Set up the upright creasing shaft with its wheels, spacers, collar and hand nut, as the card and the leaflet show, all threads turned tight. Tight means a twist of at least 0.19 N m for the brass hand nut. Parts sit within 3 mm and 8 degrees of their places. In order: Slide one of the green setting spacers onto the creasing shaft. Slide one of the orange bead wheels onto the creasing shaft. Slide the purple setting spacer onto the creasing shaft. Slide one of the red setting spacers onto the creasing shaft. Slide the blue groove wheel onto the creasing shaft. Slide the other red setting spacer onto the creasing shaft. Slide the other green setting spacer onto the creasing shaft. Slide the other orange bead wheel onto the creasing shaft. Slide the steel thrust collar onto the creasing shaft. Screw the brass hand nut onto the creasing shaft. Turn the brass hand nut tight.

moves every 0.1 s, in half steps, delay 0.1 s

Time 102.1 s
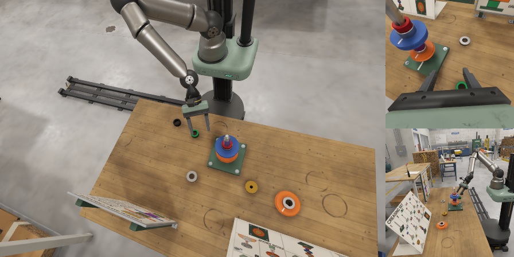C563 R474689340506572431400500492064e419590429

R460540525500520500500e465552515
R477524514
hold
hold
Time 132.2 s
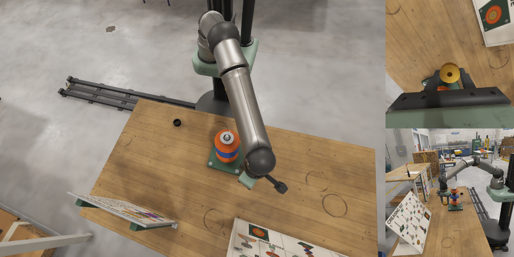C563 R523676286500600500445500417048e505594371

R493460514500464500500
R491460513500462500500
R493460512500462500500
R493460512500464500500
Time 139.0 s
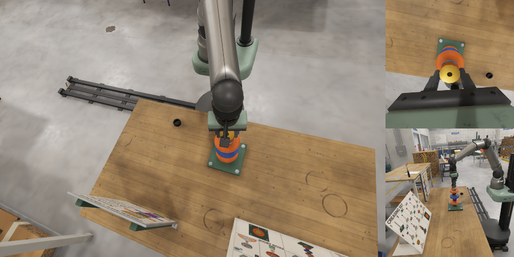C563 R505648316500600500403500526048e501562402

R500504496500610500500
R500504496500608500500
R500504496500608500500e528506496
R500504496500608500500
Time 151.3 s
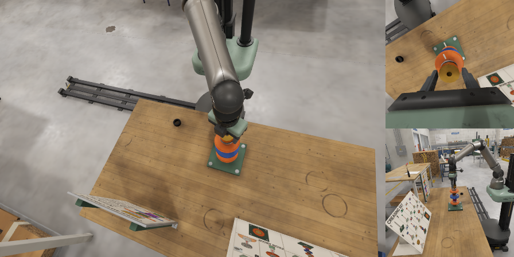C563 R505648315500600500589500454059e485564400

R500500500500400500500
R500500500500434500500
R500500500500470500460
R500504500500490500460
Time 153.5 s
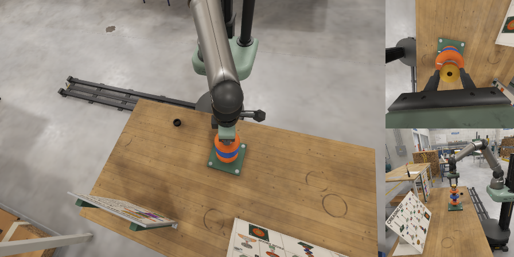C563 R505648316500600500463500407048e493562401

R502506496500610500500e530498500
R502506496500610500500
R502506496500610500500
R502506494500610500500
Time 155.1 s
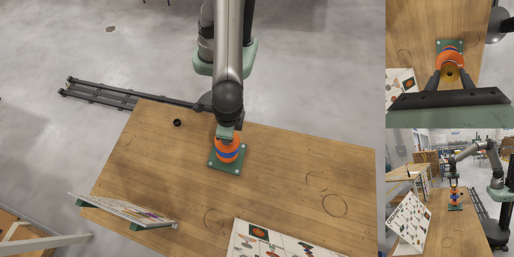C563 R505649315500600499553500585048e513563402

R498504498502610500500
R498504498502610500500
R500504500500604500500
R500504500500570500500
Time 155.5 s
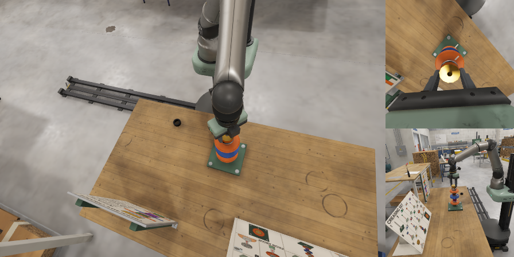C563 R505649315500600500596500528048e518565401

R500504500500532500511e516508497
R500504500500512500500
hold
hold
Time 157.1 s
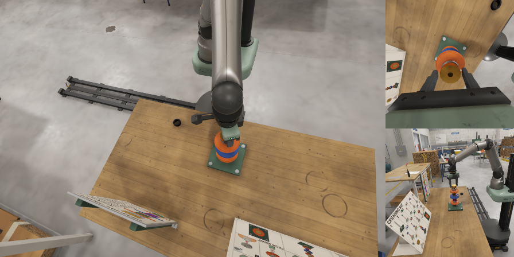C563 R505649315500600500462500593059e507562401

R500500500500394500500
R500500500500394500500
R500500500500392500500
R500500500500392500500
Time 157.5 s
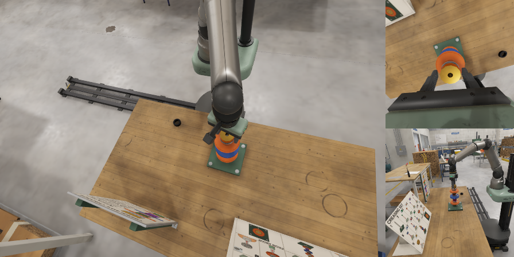C563 R505649315500600500406500535059e502562401

R500500500500394500500
R500500500500394500500
R500500500500394500500
R500500500500392500500
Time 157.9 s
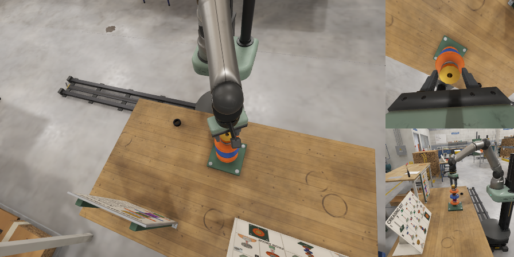C563 R505649315500600500411500454059e497562401

R500500500500392500500
R500500500500394500500
R500500500500394500500
R500500500500392500500
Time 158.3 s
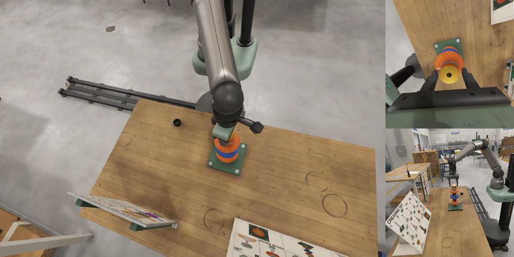C563 R505649315500600500474500403059e492563400

R500500500500394500500e486502499
R500498500500394500500
R500498500500394500500
R500500500500392500500
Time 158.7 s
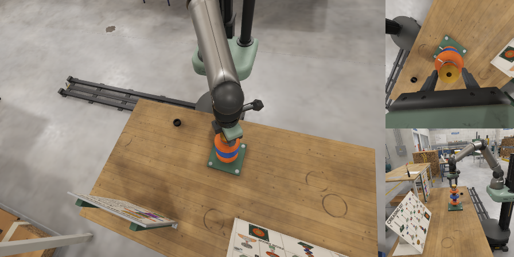C563 R505649315500600500554500416059e488563400

R500500500500392500500
R500500500500394498500
R500500500500400498500
R500500500500434500500
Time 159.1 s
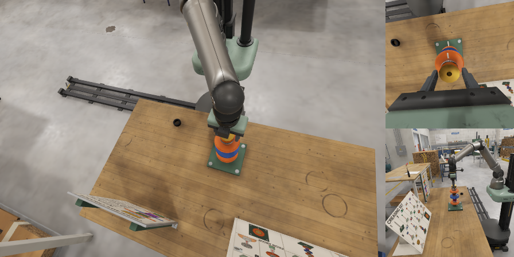C563 R505649315500600500598500482059e482565399

R500500500500470500460
R500502500500490500460
R500504500500498500460
R500504500500500500490
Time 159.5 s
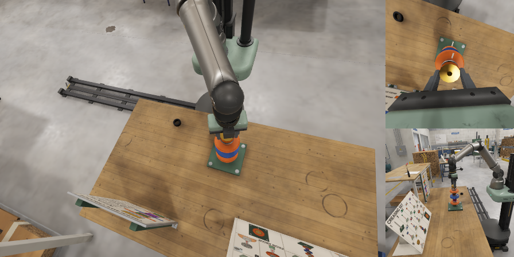C563 R505649315500600500600500505048e482565399

R500504500500502500490
R500504500500502500490
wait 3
R500504500500546500500
R500506500500592500500
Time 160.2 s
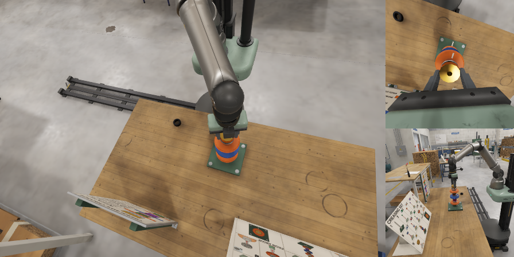C563 R505649315500600500598500481048e482565399

R500506500500606500500
R502506500500606500500
R502506500500608500500
R502506500500608500500
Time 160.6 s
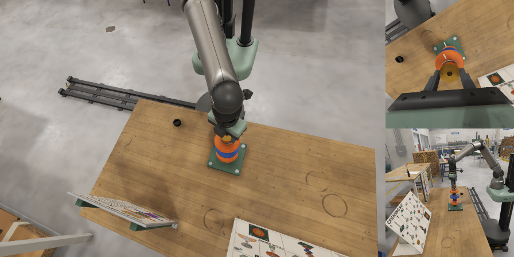C563 R505649315500600500562500421048e487563400

R502506500500608500500
R504506498500606500500
R504506498500606500500
R504506498500608500500
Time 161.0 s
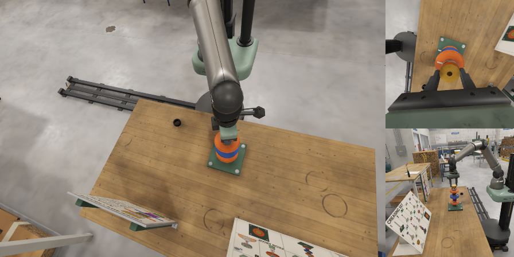C563 R505649316500600500485500401048e492562400

R504506496500608500500
R504506496500608500500
R502506496500608500500
R502506494500608500500
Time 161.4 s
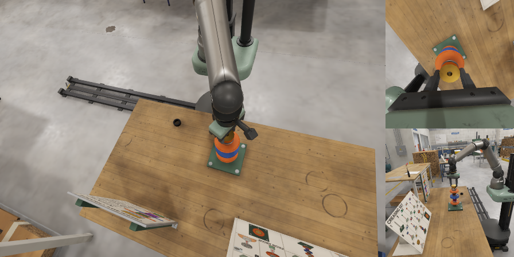C563 R505649316500600500418500443048e497562401

R502506494498608500500
R502506494498608500500
R500506494498608500500
R500506494500608500500
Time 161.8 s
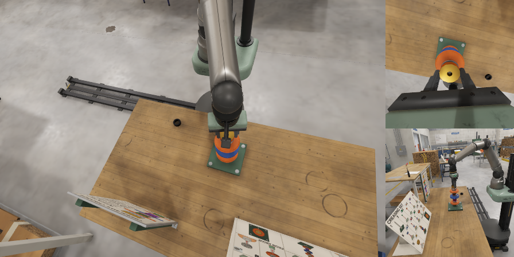C563 R505649316500600500402500521048e501562401

R500506494500608500500e530502498
R500506494500608502500
R498506494500608502500
R498506494500608502500
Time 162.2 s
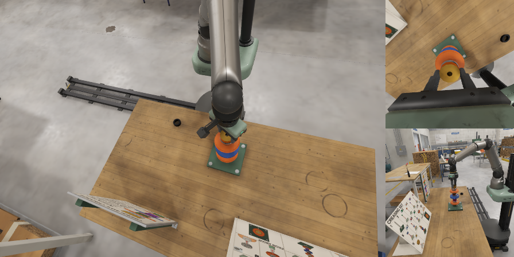C563 R505649316501600500449500586048e507562401

R498506496500608502500
R498506496500608502500
R498506496500608502500
R498506498500608500500
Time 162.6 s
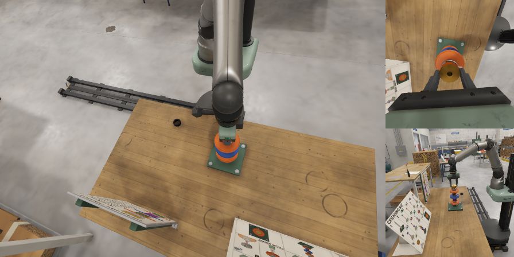C563 R506649315500600500528500596048e512563401

R498506498500608500500
R498506498500606500500
R498506500502606500500
R498506500502604500500
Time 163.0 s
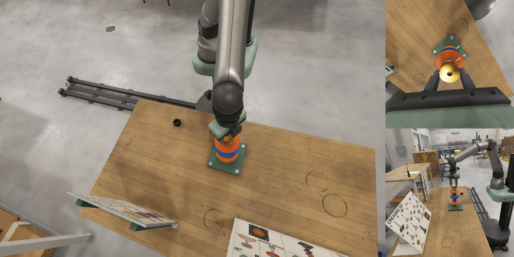C563 R505649315500600500589500545048e517564401

R500504500500582500500
R500504500500556500500
R500504500500542500500
R500504500500534500500e520510496
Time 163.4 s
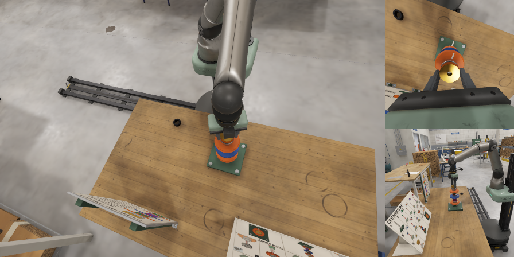C563 R505649315500600500600500501048e520566401

R500504500500524500500
hold
hold
R502504500500506500515
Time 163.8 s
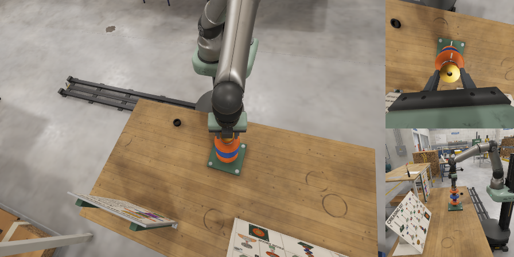C563 R505649315500600500600500493049e522566401

hold
hold
hold
R498496500500502500526
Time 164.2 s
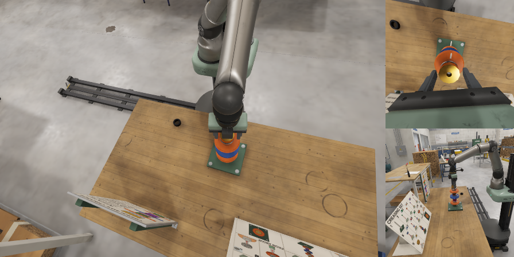C563 R505650315500600500600500491064e523567401

R500474500
R500450502
R499436512
R498432524e496478532
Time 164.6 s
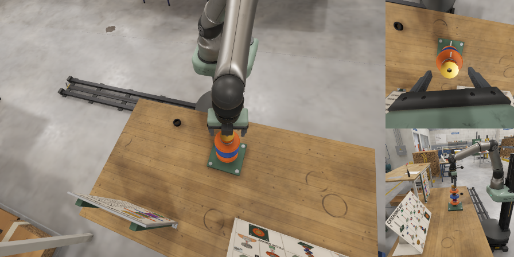C563 R505638317500600499600500491090e521564404

R497438542e501474544
R500450554e500470554
R498464554e500474552
R497476546e501480542
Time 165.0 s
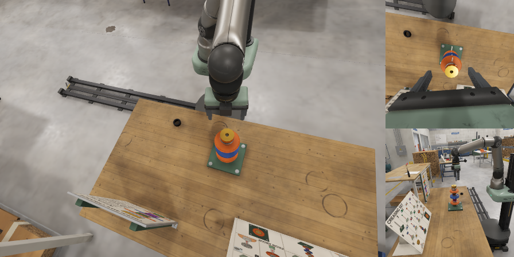C563 R505629327500600499600500491090e521558415

R498488526
hold
hold
hold
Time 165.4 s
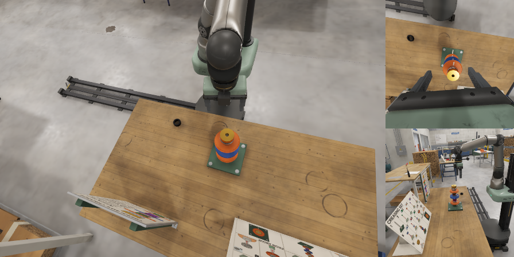C563 R504627330500600500600500491090e521556418

hold
hold
R502500500
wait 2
R500500498
hold
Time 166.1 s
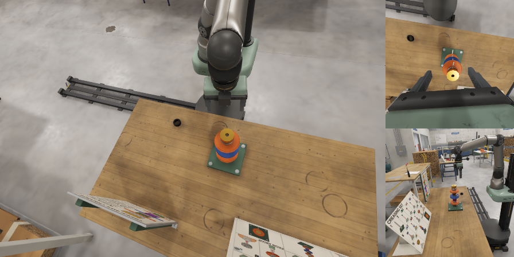C563 R505627330500600500600500491090e521556418

R500500500
hold
hold
hold
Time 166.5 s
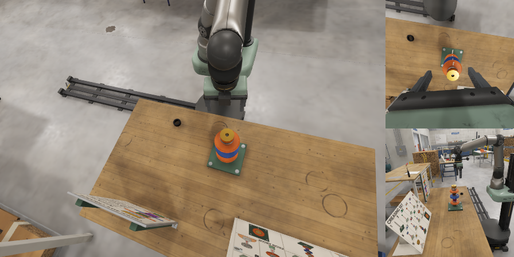C563 R505627330500600500600500491090e521556418

hold
hold
hold
hold
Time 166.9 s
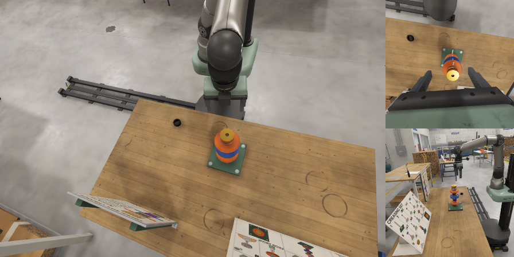C563 R505627330500600500600500491090e521556418

done
